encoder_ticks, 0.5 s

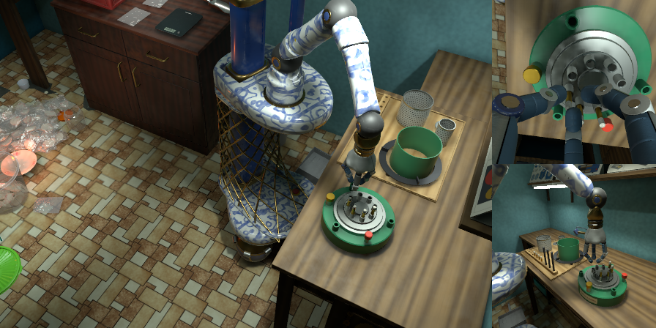R joints -1 32 -20 100 14 49 -30, 526 -110 187, 3 0 -100, 99 10 3, 18, tips 0 -17 147, 14 9 147, -15 8 146. Torso joints 587. Base. Camera 1014 -939 1340, -51 40 -76, 62 78 0
2032,2409,1825,3186,2210,2606,1702,18,0,-17,147,14,9,147,-15,8,146,587,0,0,2048

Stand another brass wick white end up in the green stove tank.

1861,2297,1856,3363,2157,2534,1830,19,0,-17,147,15,9,147,-15,9,146,587,0,0,2048
